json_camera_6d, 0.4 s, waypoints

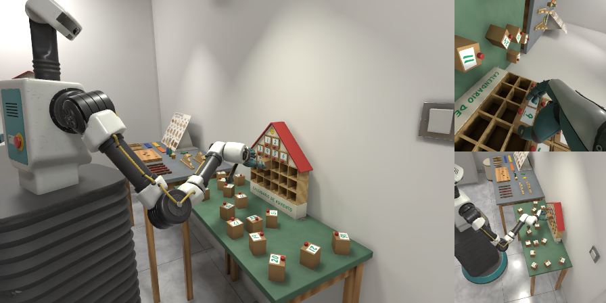R 133 57 1082, 81 30 51, -47 -19 86, 54, tips 15 12 124, 24 80 125, 7 81 125, -10 41 61, -22 40 55. Base. Camera 506, -2 -97 -24
{"arm": {"position": [0.133, 0.057, 1.082], "rotation": [-0.353, 0.936, 0.012, -0.474, -0.190, 0.860], "gripper": 0.054, "thumb": [0.015, 0.012, 0.124], "index": [0.024, 0.080, 0.125], "middle": [0.007, 0.081, 0.125], "ring": [-0.010, 0.041, 0.061], "little": [-0.022, 0.040, 0.055]}, "base": [0.000, 0.000, 0.000]}

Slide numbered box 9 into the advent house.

{"arm": {"position": [0.159, 0.052, 1.069], "rotation": [-0.359, 0.933, 0.021, -0.454, -0.194, 0.870], "gripper": 0.053, "thumb": [0.015, 0.013, 0.124], "index": [0.024, 0.080, 0.125], "middle": [0.007, 0.081, 0.125], "ring": [-0.010, 0.041, 0.065], "little": [-0.022, 0.040, 0.058]}, "base": [0.000, 0.000, 0.000]}
